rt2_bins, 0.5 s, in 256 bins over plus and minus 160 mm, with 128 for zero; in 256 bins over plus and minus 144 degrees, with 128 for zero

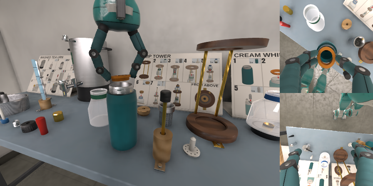R 303 -318 336, 0 0 -100, 0 100 0, 126, tips 0 -75 146, 12 74 147, -12 74 147. L 441 99 202, 11 5 -99, 45 -89 0, 44, tips 0 32 145, 12 -29 147, -12 -30 147. Base. Head 9 17. Camera 195 14 230, 94 14 -30, 15 -99 0

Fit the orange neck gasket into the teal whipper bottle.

0 128 128 128 128 128 128 0 128 128 128 128 128 128 128 128 128 128 128 117 128 128 128 170 128 128 128 128 128 128 128 128 128 128 128 128 128 128
